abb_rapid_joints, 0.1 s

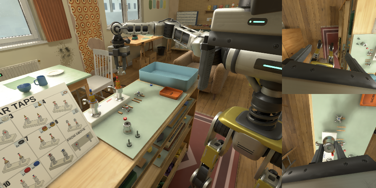R joints 56 110 -56 80 -80 93 123, 236 -651 228, 0 0 -100, -52 85 0, 35. L joints 132 10 -101 78 -50 96 -114, 404 -1 390, 0 0 -100, 0 -100 0, 110. Torso joints 467. Base. Camera 649 60 513, -53 -68 -50, -78 63 -4
T_ROB_R: MoveAbsJ [56.0,109.6,-56.2,80.3,-79.9,93.3,122.7], vmax, fine, tool0;
T_ROB_R: g_MoveTo 35.0;
T_ROB_L: MoveAbsJ [131.6,9.8,-101.0,77.7,-49.5,96.1,-113.8], vmax, fine, tool0;
T_ROB_L: g_MoveTo 110.0;
Set_torso [467.0];
Set_base [0.0,0.0,0.0];

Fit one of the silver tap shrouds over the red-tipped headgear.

T_ROB_R: MoveAbsJ [54.1,103.9,-44.2,79.8,-83.7,101.7,125.2], vmax, fine, tool0;
T_ROB_R: g_MoveTo 25.1;
Set_base [0.1,0.0,0.0];
